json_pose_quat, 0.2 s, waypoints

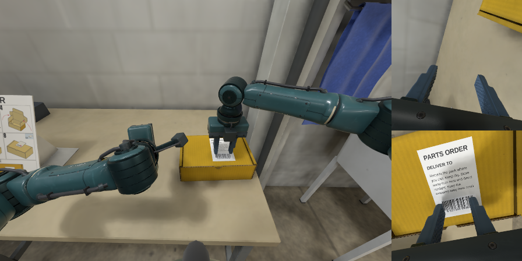R 496 -91 102, 4 1 -100, 4 -100 -1, 39. L 457 135 176, 87 18 -47, -45 -10 -89, 60. Base. Head 0 37. Camera 116 0 469, 80 0 -60, 0 -100 0
{"right": {"position": [0.496, -0.091, 0.102], "rotation": [0.004, -1.000, -0.021, -0.019], "gripper": 0.039}, "left": {"position": [0.457, 0.135, 0.176], "rotation": [0.400, -0.664, 0.540, -0.328], "gripper": 0.060}, "base": [0.000, 0.000, 0.000], "head": [0.002, 0.647]}

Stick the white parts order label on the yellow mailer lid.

{"right": {"position": [0.487, -0.091, 0.090], "rotation": [0.005, -1.000, -0.021, -0.017]}, "left": {"position": [0.457, 0.135, 0.175]}}
